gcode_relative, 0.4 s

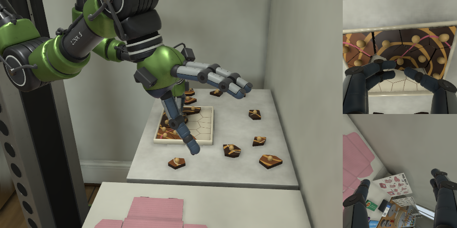R 775 -233 418, 85 -1 -53, 53 1 85, 126, tips 0 -75 146, 12 74 147, -12 74 147. L 324 328 44, 3 -1 -100, -32 95 -2, 15, tips 0 17 129, 12 -16 131, -12 -15 131. Base. Camera 1006 -660 687, -52 71 -47, 82 57 -4

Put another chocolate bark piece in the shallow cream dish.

T1 G91 G1 X0.2 Y0.0 Z-0.1
T2 G91 G1 X82.0 Y-22.3 Z3.0 A-0.5 B0.5 C1.1 S21.0
